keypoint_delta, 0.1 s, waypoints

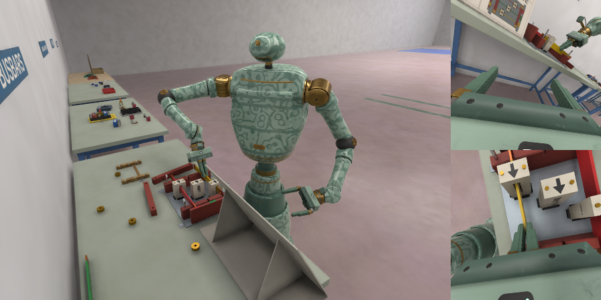R -111 611 1015, 23 89 -40, -86 0 -51, 5. L 273 706 909, -98 7 -18, -19 -33 93, 110. Base. Camera 1532, -1 43 90, 100 2 0

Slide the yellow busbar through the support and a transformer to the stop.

R516500476497500496505500501 L500500500 B499500499
